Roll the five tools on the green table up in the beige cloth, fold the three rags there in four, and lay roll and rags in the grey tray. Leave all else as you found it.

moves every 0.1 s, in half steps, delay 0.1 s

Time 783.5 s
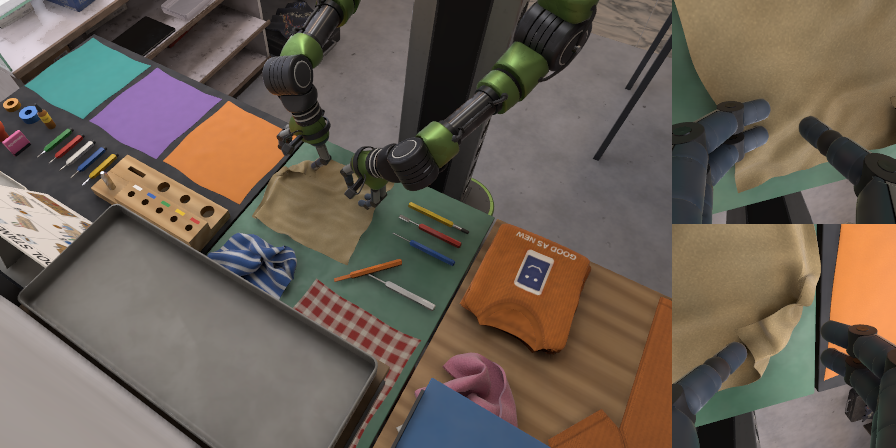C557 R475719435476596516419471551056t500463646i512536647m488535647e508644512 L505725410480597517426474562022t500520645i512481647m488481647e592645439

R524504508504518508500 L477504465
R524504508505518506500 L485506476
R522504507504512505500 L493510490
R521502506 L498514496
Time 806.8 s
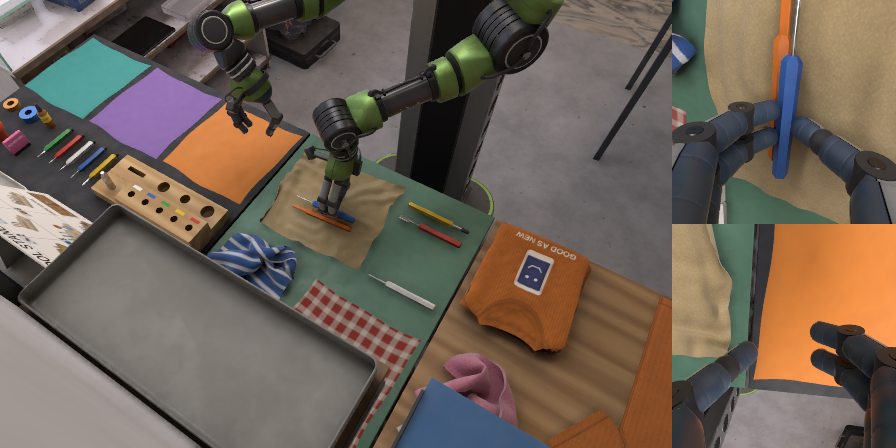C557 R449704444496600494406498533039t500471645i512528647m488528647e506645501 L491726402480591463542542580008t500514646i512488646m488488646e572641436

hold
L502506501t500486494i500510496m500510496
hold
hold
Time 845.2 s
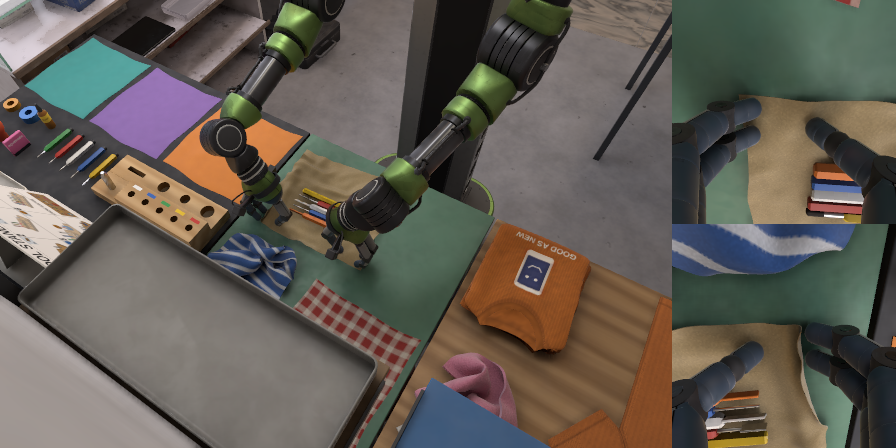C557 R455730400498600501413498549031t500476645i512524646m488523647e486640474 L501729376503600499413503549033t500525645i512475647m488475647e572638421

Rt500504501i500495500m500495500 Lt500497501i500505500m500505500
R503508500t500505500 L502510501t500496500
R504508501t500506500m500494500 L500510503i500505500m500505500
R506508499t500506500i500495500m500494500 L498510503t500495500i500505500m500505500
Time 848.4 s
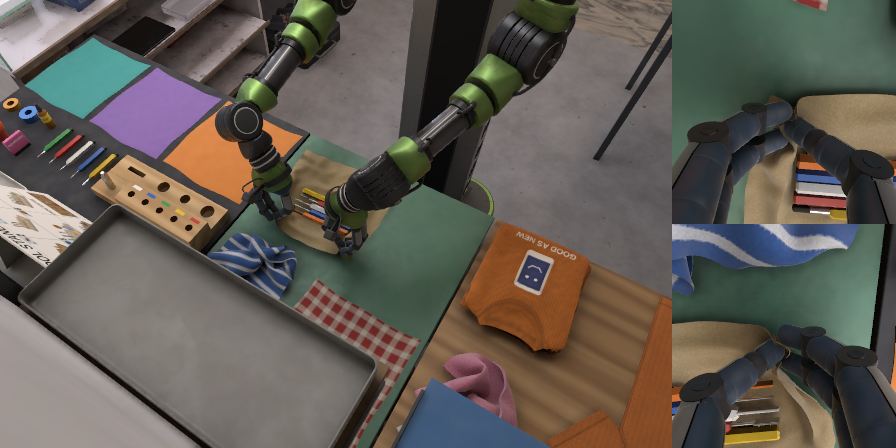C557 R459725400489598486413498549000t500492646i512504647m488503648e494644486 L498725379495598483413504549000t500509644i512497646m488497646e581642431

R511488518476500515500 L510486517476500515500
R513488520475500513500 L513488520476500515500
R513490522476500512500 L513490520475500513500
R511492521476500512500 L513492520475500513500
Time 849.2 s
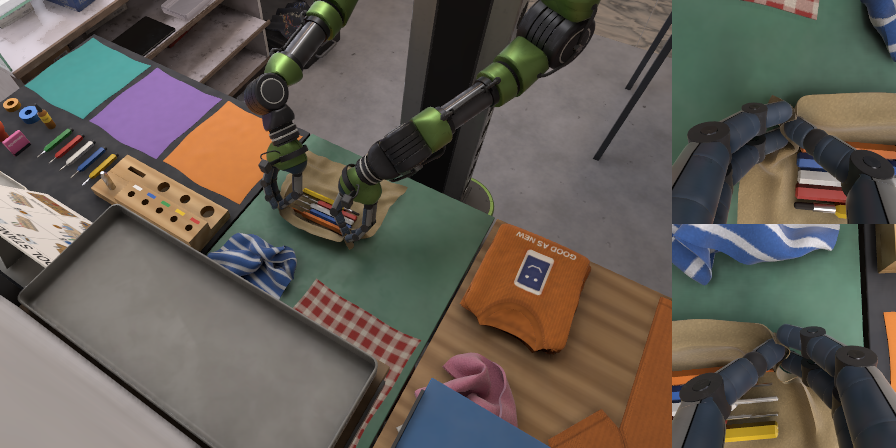C557 R462722406474588459413498550000t500492646i512503647m488503648e507645506 L502722385480588456412503547000t500509644i512497646m488497646e598645444

R515498524475500513500 L515498524476500515500
R515502524476500512500 L515500524478500513500
R513502522479500511500 L515502524478500513500
R513504522479500511500 L512504524479502511500
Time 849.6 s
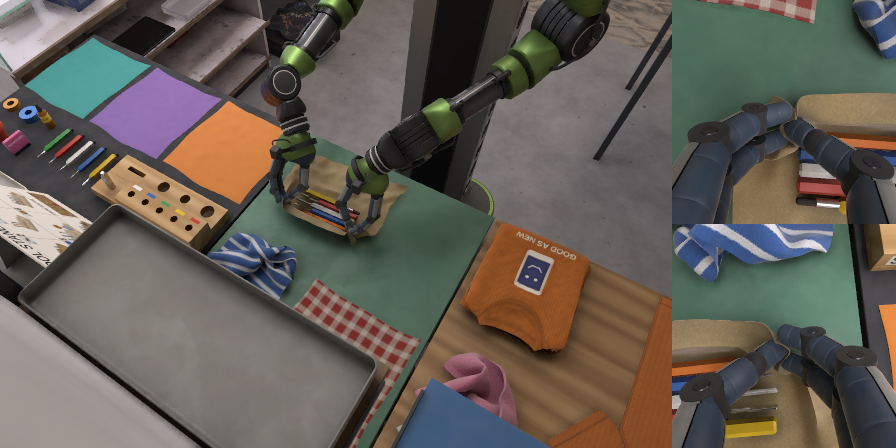C557 R464722409469580449413498550000t500492646i512503647m488503648e511644511 L504722388474580446412503547000t500509644i512497646m488497646e603645447

R515504524480500513500 L512504524479500511500
R515506524479500511500 L515508524479500511500
R513506522482500511500 L513506522482500511500
R510506517487500508500 L511506516487502508500
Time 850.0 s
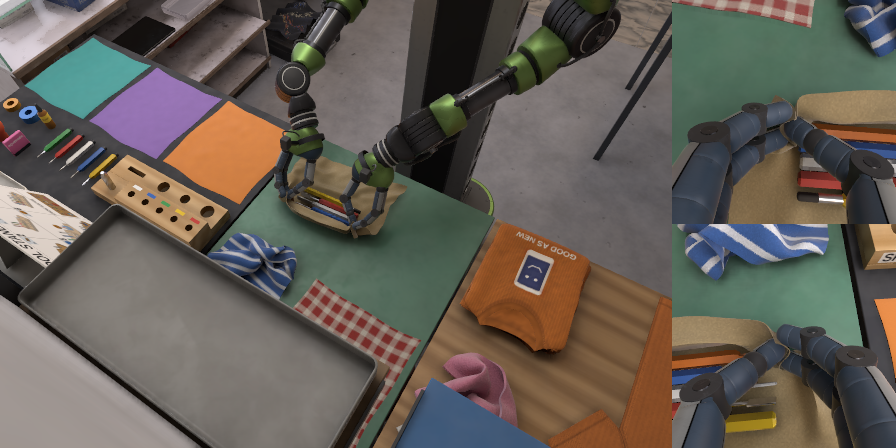C557 R467722413463570439413498550000t500492646i512503647m488503648e516642518 L506723392468570436412503547000t500509644i512497646m488497646e610644449

L506502509
hold
L499498502499500502500
L500498500
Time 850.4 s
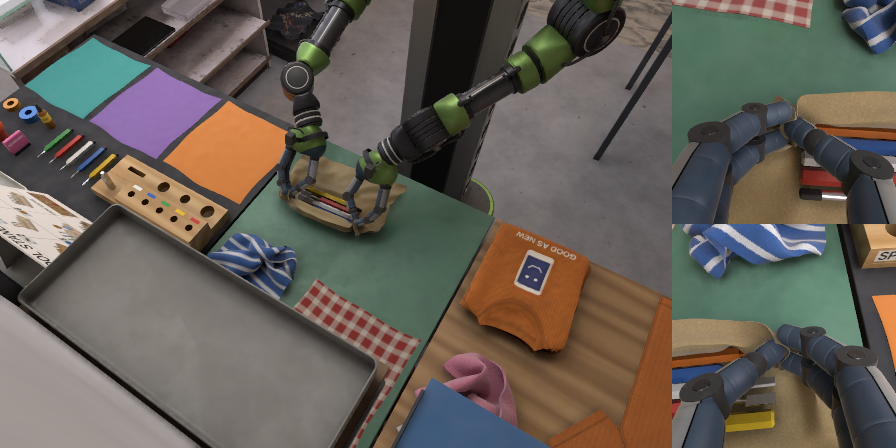C557 R467723414462567437414498550000t500492646i512503647m488503648e517641519 L506723393467567434412503547000t500509644i512497646m488497646e611644450

hold
L502500501
hold
hold
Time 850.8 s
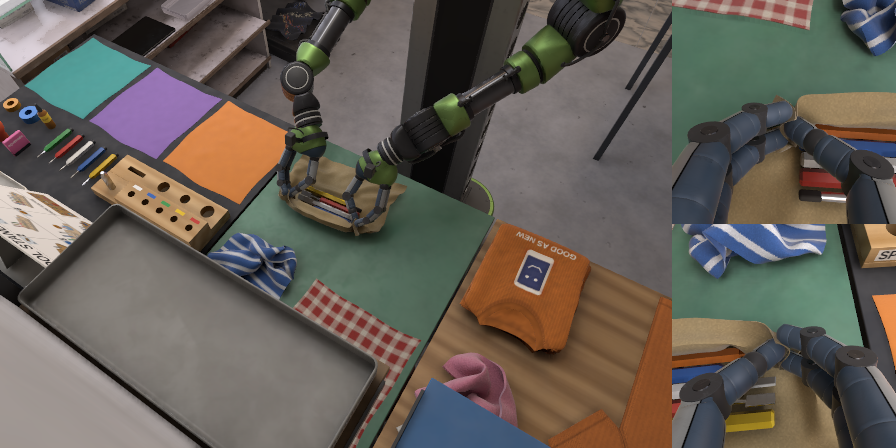C557 R467723414462567437413498550000t500492646i512503647m488503648e517641519 L506723393467567434412503547000t500509644i512497646m488497646e611644450

hold
hold
hold
hold
hold
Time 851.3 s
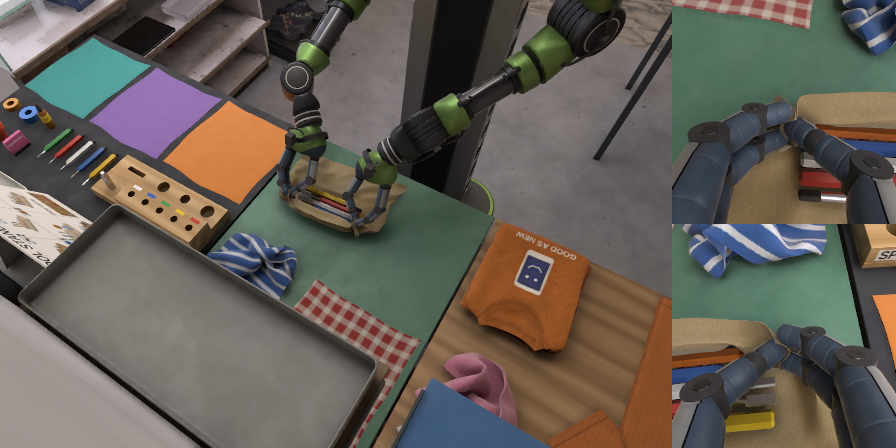C557 R467723414462567437413498550000t500492646i512503647m488503648e517641519 L506723393467567434412502547000t500509644i512497646m488497646e611644450

hold
hold
hold
hold
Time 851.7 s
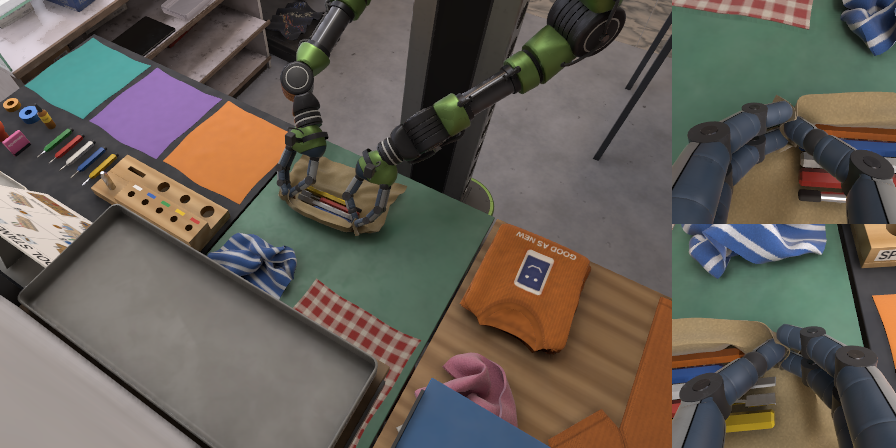C557 R467723414462567437413498550000t500492646i512503647m488503648e517641519 L506723393467567434412502547000t500509644i512497646m488497646e611644450

hold
hold
hold
hold
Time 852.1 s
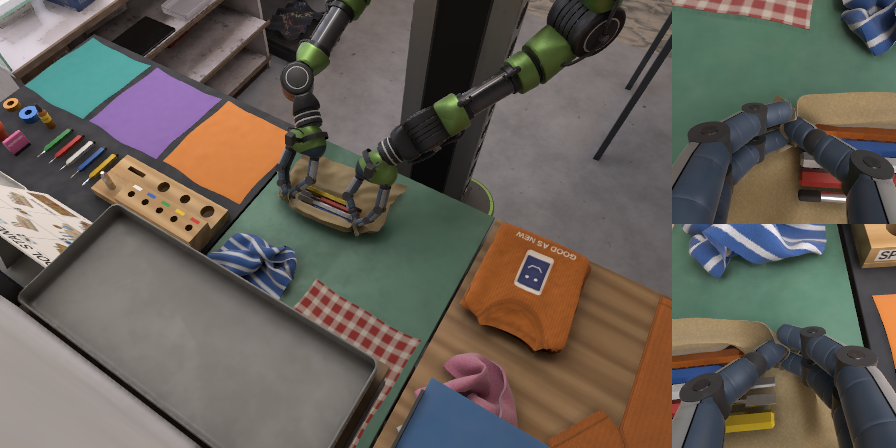C557 R467723414462567437413498550000t500492646i512503647m488503648e517641519 L506723393467567434412502547000t500509644i512497646m488497646e611644450

hold
hold
hold
R495498494 L498496493
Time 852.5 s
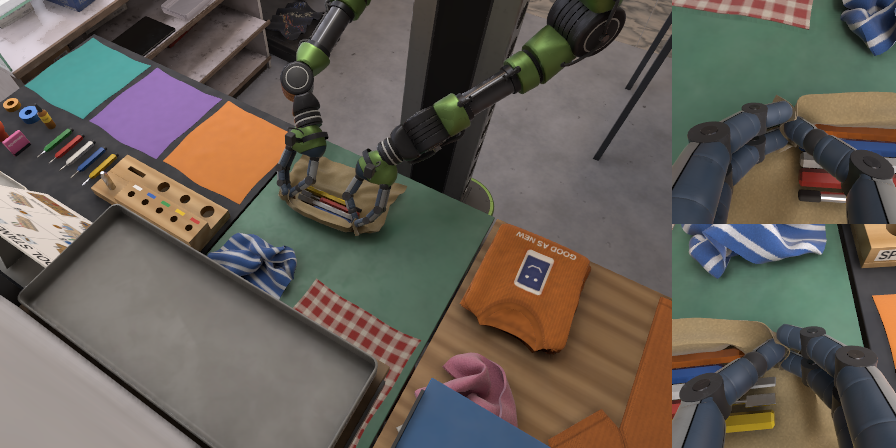C557 R467723414462567437413498550000t500492646i512503647m488503648e517641519 L506723393467567434412502547000t500509644i512497646m488497646e611644450

R490494487 L494494485
R485492484 L492492481
R486490485 L492492481
R491490488 L495490486
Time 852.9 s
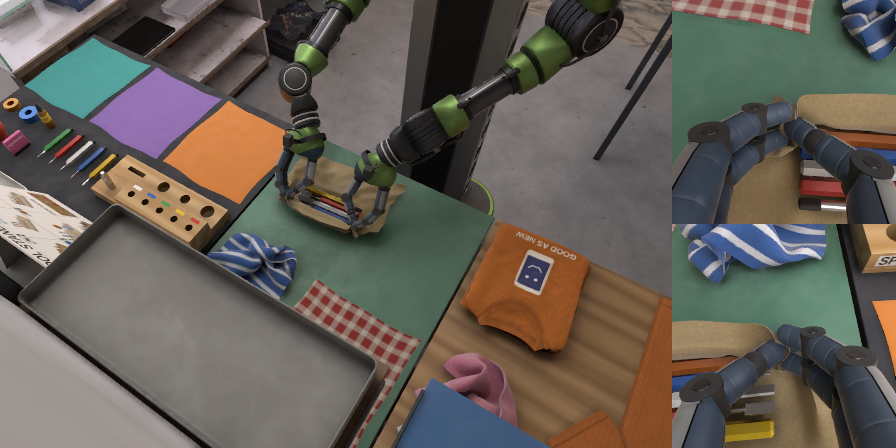C557 R465722412462567437413498550000t500492646i512503647m488503648e516642517 L505722391467567434412502547000t500509644i512497646m488497646e609644449

R495488494 L497488490
R498488496497500500500 L501488496
R500486500496500502500 L501488498497500500500
R502486501 L503488502
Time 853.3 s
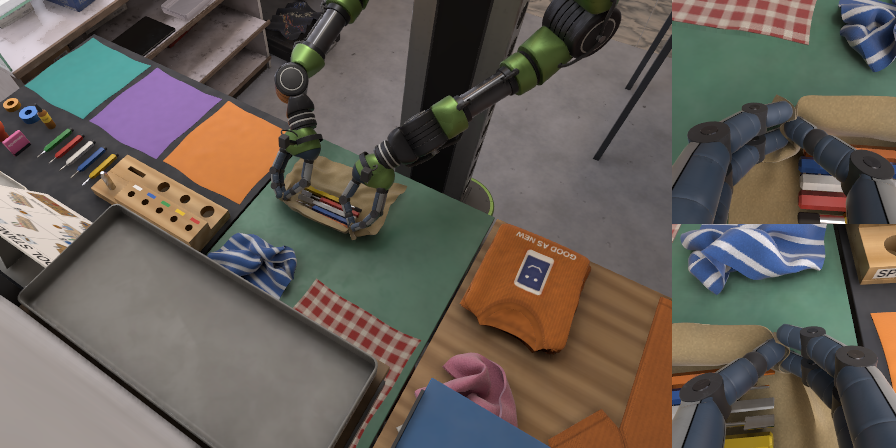C557 R464720411462567436413498550000t500492646i512503647m488503648e515642517 L504720389466567434412502547000t500509644i512497646m488497646e609644450

R502484504496500502500 L502484504496500502500
R504484505496500502500 L504482505496500502500
R504484508 L504482505496500502500
R504488505 L504488505
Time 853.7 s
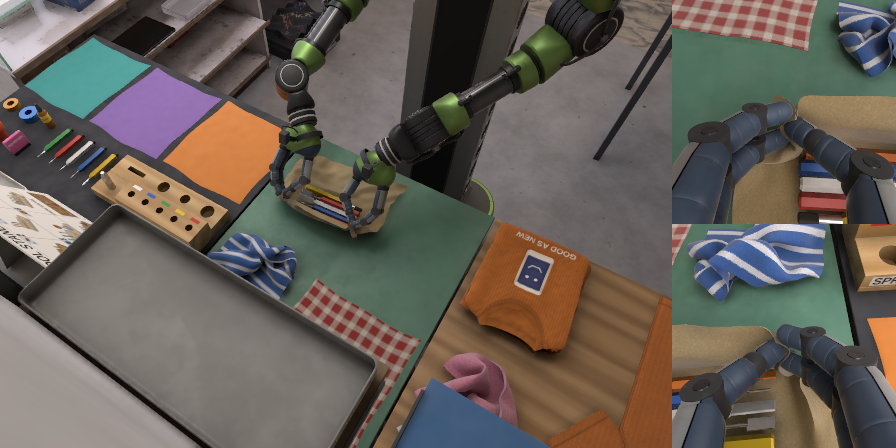C557 R465718411461565435413499550000t500492646i512503647m488503648e517642518 L505718389466565432412503547000t500509644i512497646m488497646e611644450

R502492504499500502500
hold
hold
R500500500
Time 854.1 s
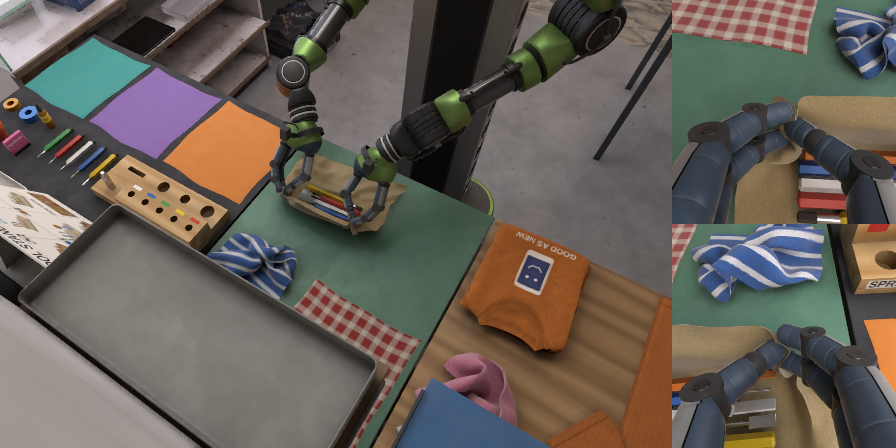C557 R465716412461565434413498550000t500492646i512503647m488503648e517641519 L505717390466565432412503547000t500509644i512497646m488497646e612644450

hold
hold
hold
hold
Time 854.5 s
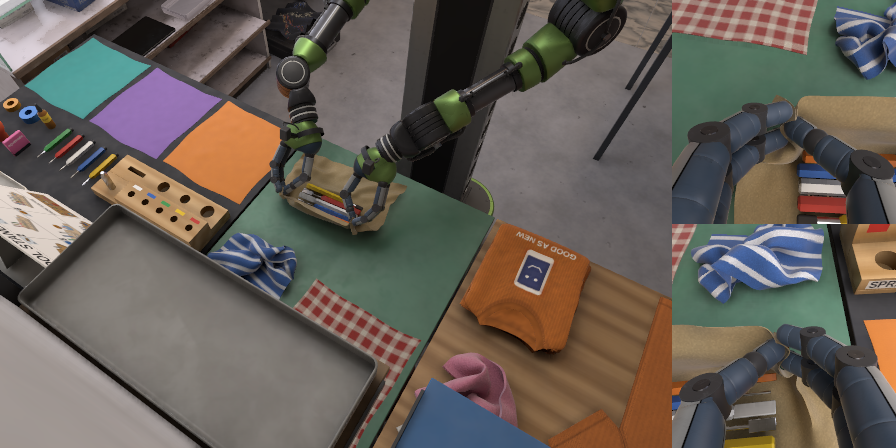C557 R465717411461565434413498550000t500492646i512503647m488503648e517641519 L505717390466565432412503547000t500509644i512497646m488497646e612644450

hold
hold
R500494503 L502494501
R502490504 L502490504
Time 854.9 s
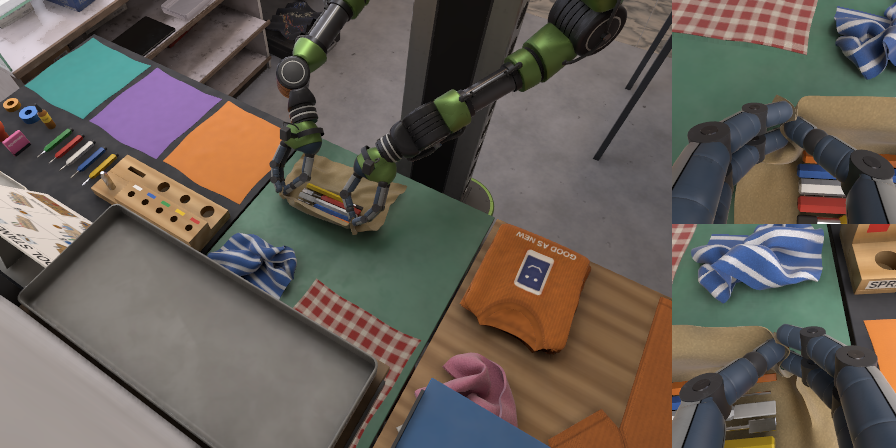C557 R465716411461564434413498550000t500492646i512503647m488503648e517641519 L505717390466565432412503547000t500509644i512497646m488497646e612644450

R504488505 L504488505
R504488505 L504488505
R504486505 L504486505
R502486504 L502486504
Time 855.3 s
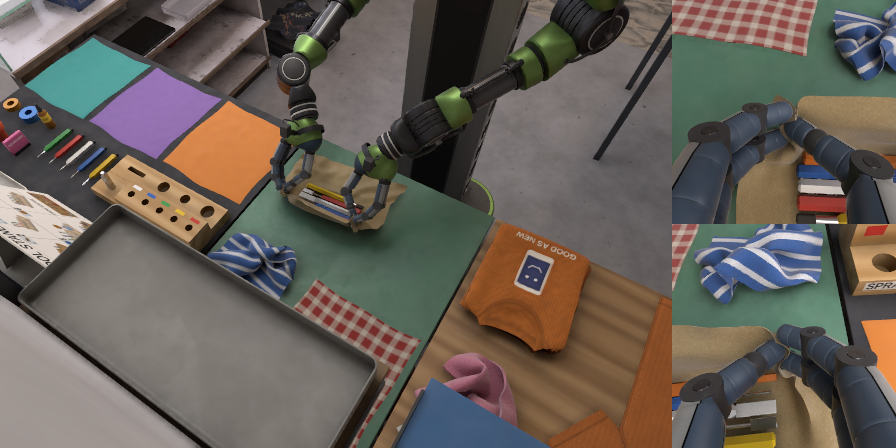C557 R465714412461565434413498550000t500492646i512503647m488503648e518641520 L505715390466565432412503547000t500509644i512497646m488497646e613644451

R502486504 L504486505
R502488504 L502488504
R502492504
L502496501
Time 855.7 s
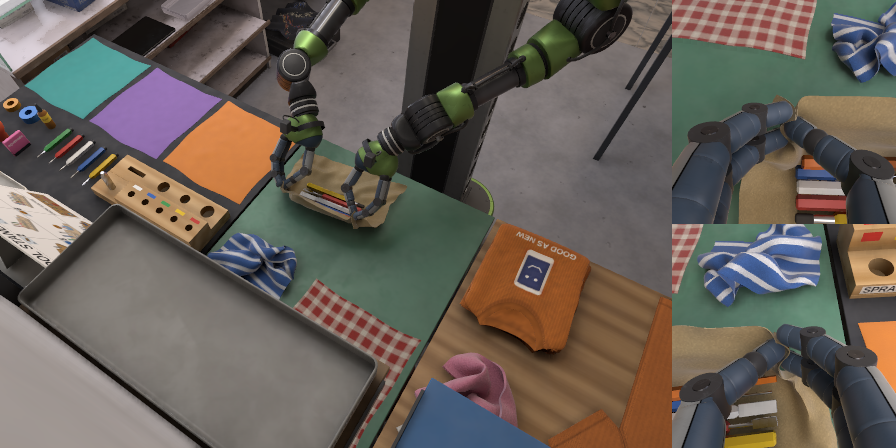C557 R465712413461565434413498550000t500492646i512503647m488503648e519640521 L506713391466565432412503547000t500509644i512497646m488497646e614643451

R502498501
L502498501
hold
hold
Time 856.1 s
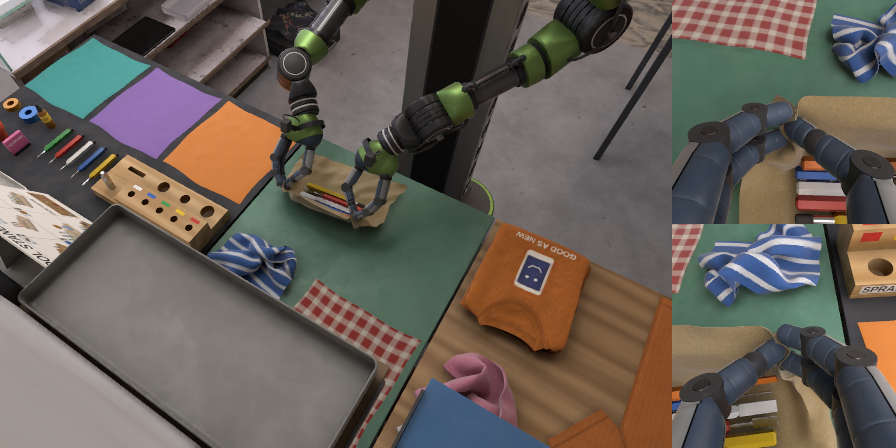C557 R465712413461565434413498550000t500492646i512503647m488503648e519640521 L506712391466565432412503547000t500509644i512497646m488497646e614643451

hold
hold
hold
R504496508499500502500 L505498506499500502500
R508496513 L508496513498500503500
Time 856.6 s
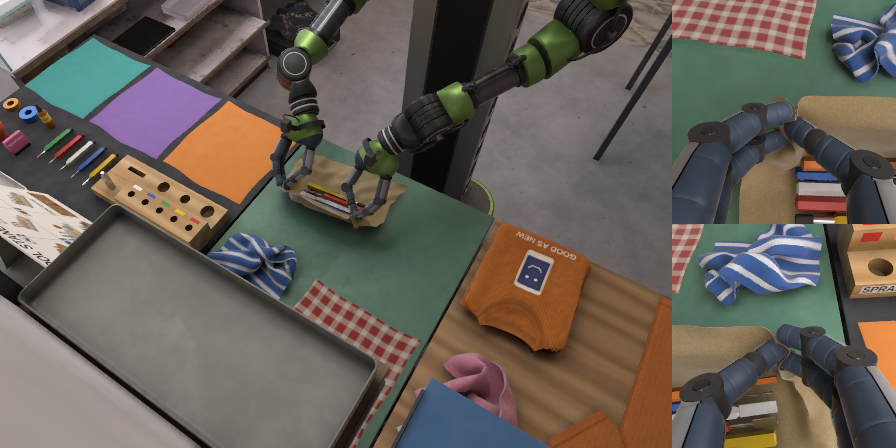C557 R466712413461565434413498550000t500492646i512503647m488503648e519640521 L506712391466565432412503547000t500509644i512497646m488497646e614643451

R510494517496500502500 L510494517
R510496517 L510494517496500502500
R510496517496500502500 L510496517496500502500
R511500518 L511500518496500502500
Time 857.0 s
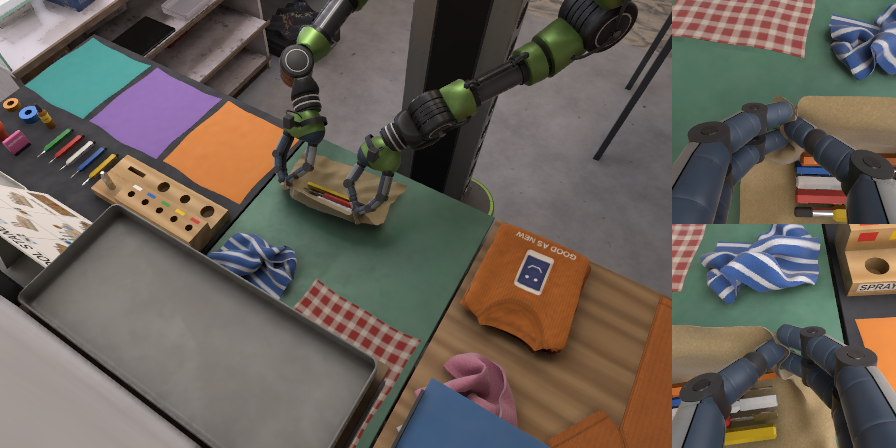C557 R467712415460563433413498550000t500492646i512503647m488503648e521640523 L507712393465563431412502547000t500509644i512497646m488497646e617643452

R510500517 L511500518
R510502517499500502500 L511502518
R510502517 L510502517
R511504518 L510504517
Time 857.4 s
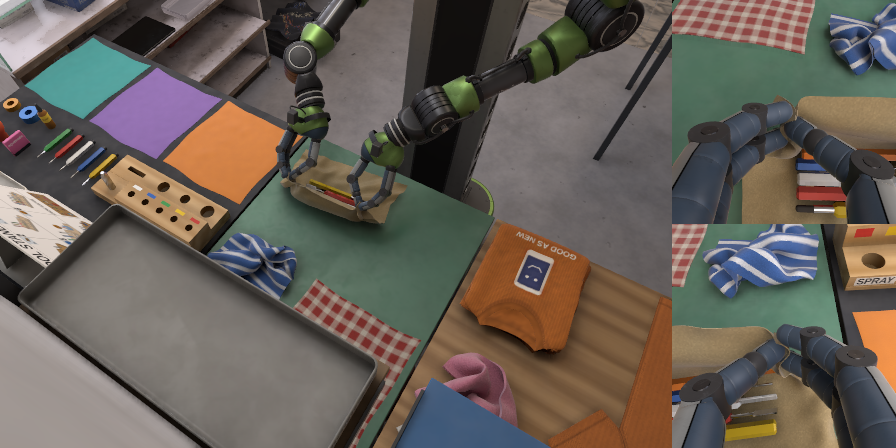C557 R469712418460562433413498550000t500492646i512503647m488503648e524638526 L509712397464562430412502547000t500509644i512497646m488497646e620642451

R510506517 L510506517
R510506517 L510508517
hold
hold
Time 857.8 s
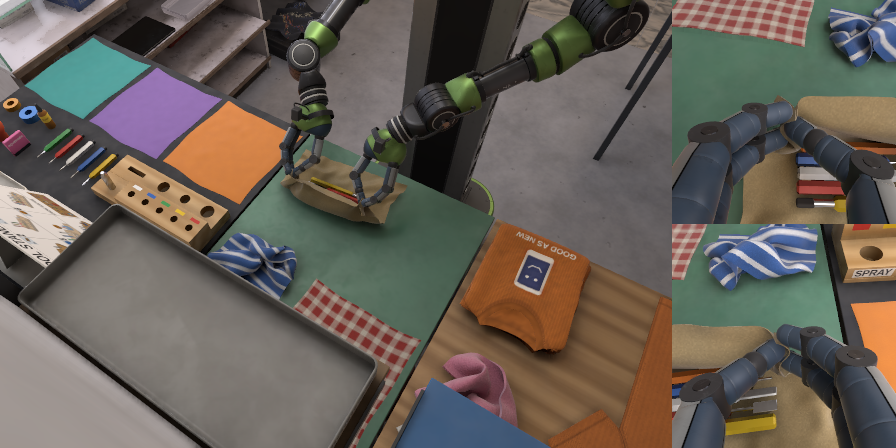C557 R470713421460562433413498550000t500492646i512503647m488503648e525637527 L510713400464562430412502547000t500509644i512497646m488497646e621642451

R502500501
hold
hold
hold
